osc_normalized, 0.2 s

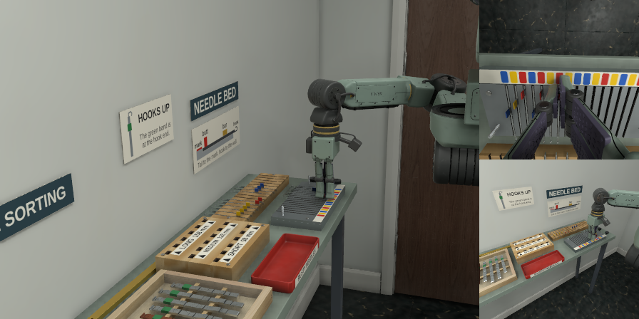R 537 -95 41, 0 0 -100, -2 100 0, 1. Base. Camera 220 1232 523, 37 -89 -28, -93 -37 -3

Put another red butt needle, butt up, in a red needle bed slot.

[-0.001, 0.001, 0.006, 0.000, 0.000, 0.000, 0.94, 0.000, 0.000, 0.000]
